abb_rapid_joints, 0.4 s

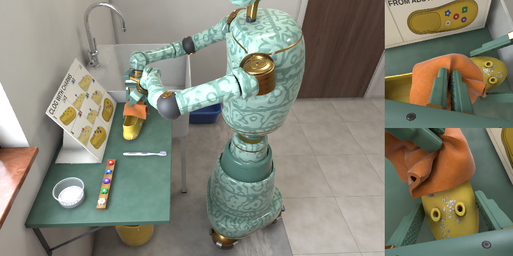R joints 58 27 -55 74 -121 83 -79, 561 -94 58, 5 60 -80, 100 -8 0, 74. L joints 84 17 -95 92 66 -72 -99, 567 -20 109, 52 -26 -82, -44 -90 1, 7. Torso joints 322. Base. Camera 303 1149 939, -1 -77 -64, -100 1 0
T_ROB_R: MoveAbsJ [58.3,27.2,-54.9,73.7,-121.0,82.7,-79.4], vmax, fine, tool0;
T_ROB_R: g_MoveTo 74.4;
T_ROB_L: MoveAbsJ [84.3,16.7,-95.2,91.8,66.2,-71.8,-99.0], vmax, fine, tool0;
T_ROB_L: g_MoveTo 7.4;
Set_torso [322.1];
Set_base [0.0,0.0,0.0];

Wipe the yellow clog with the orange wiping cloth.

T_ROB_R: MoveAbsJ [58.2,27.0,-55.0,73.2,-121.0,82.5,-79.5], vmax, fine, tool0;
T_ROB_R: g_MoveTo 70.1;
T_ROB_L: MoveAbsJ [83.9,15.7,-95.8,95.3,64.9,-75.0,-93.7], vmax, fine, tool0;
T_ROB_L: g_MoveTo 7.9;
